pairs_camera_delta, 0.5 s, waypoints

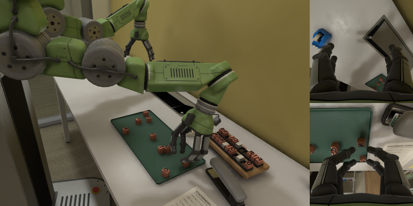R 87 156 657, -36 89 27, 53 43 -73, 26, tips 18 -21 146, 18 21 146, -18 21 147, -18 -21 147. L -86 -255 1170, -6 88 48, 95 20 -24, 126, tips 18 74 147, 18 -74 147, -18 -74 147, -18 74 147. Base. Camera 504, 6 -88 -48

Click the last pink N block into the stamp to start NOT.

R: position x=+0 y=+14 z=+8 rotation rx=-3.3 ry=-2.4 rz=+4.5 grip=+1 thumb thumb_x=+0 thumb_y=-1 thumb_z=+0 index index_x=+0 index_y=+0 index_z=+0 middle middle_x=+0 middle_y=+1 middle_z=+0 ring ring_x=+0 ring_y=+0 ring_z=+0 | L: position x=+0 y=+0 z=+0
